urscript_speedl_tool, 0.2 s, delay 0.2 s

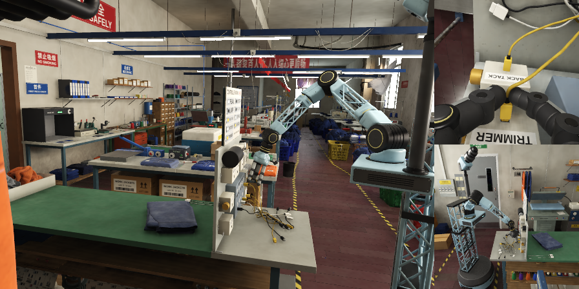R 240 492 1851, -30 95 4, -14 0 -99, 1, tips 0 -13 176, 30 122 160, 0 12 177, -30 121 160. Base. Camera 702, 0 15 99, 100 -3 0

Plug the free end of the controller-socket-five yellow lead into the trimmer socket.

speedl(in_tool([-0.009, 0.011, -0.006, 0.00, 0.00, 0.00]), a=5)
rq_move(255)
set_thumb([0.000, 0.022, -0.011])
set_index([0.000, -0.023, 0.018])
set_middle([0.000, -0.027, -0.021])
set_ring([0.000, -0.023, 0.018])
set_base([0.000, 0.000, 0.00])
